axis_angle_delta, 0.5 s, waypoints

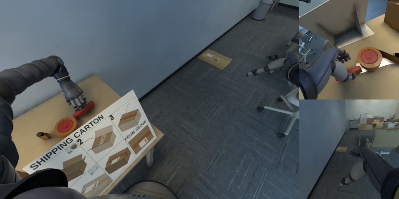R 598 -301 372, 56 40 -73, 71 -69 17, 96, tips 15 -13 123, 21 105 125, 4 106 126, -13 107 122, -28 105 102. L 438 487 105, -23 11 -97, 44 90 0, 51, tips 15 -14 124, 21 -79 125, 4 -80 125, -12 -81 122, -28 -82 109. Base. Head 12 53. Camera 123 16 694, 59 12 -80, 20 -98 0

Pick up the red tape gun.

right position: 0.0 0.0 0.0; thumb: 0.0 0.0 0.0; index: 0.0 0.1 -0.1; middle: 0.0 0.0 0.0; ring: 0.0 0.0 0.0; little: 0.0 0.0 0.0
left position: -0.4 0.2 -3.5; rotation: 0.80 -0.51 0.31 0.2; gripper: 5.1; thumb: 0.0 0.0 0.0; index: 0.0 0.0 0.0; middle: 0.0 0.0 0.0; ring: 0.0 0.0 0.0; little: 0.0 0.0 0.0
base: 0.0 0.0 0.0
